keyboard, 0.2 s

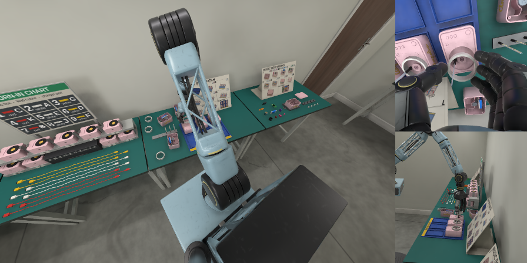R -88 788 728, -1 100 0, -99 -1 -12, 57, tips 0 -39 176, 30 33 177, 0 42 178, -30 33 178. Camera 1700, 0 80 60, 100 0 0

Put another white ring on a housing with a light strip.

> a2 f12 s1 x15 thumb 0 1 0
